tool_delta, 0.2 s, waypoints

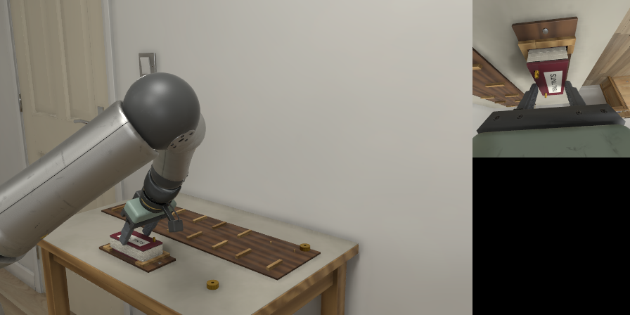R -240 415 1008, -45 80 40, -67 0 -74, 55. Base. Camera 466, 0 22 97, 100 1 0

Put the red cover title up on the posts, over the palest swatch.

R500500500500500500509 B500500500
